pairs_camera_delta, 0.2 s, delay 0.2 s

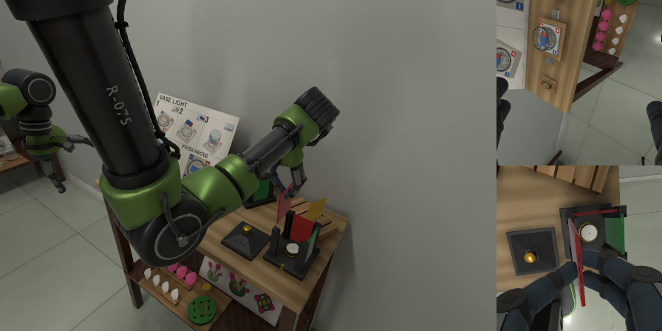R 96 64 703, 11 83 55, 81 24 -53, 0, tips 0 -8 145, 12 8 146, -12 7 146. L -470 0 768, 16 51 85, -39 82 -41, 126, tips 0 75 145, 12 -74 147, -12 -74 147. Camera 1457, 6 -85 -52

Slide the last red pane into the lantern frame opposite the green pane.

R: position x=-3 y=+15 z=+6 rotation rx=-1.2 ry=-0.4 rz=-0.4 thumb thumb_x=+0 thumb_y=+13 thumb_z=-7 index index_x=+0 index_y=-10 index_z=-4 middle middle_x=+0 middle_y=-10 middle_z=-4 | L: position x=+0 y=+0 z=+0
